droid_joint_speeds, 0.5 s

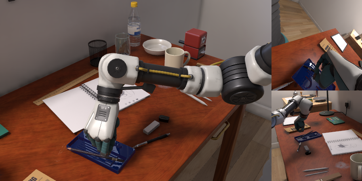R joints 14 28 90 57 -90 -64, 438 -327 45, -4 -9 -99, 39 92 -10, 0, tips 17 40 106, 19 52 107, 7 44 65, -10 41 58, -21 41 53. Torso joints 374. Camera 412 202 586, -7 -83 -56, -100 8 0

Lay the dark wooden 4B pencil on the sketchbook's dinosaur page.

[0.10, -0.01, -0.34, 0.16, 0.16, -0.46, 0.96, 0.000, -0.013, 0.004, -0.003, 0.019, 0.002, 0.001, 0.000, 0.014, 0.001, -0.003, 0.013, 0.001, -0.003, 0.010, 0.000]
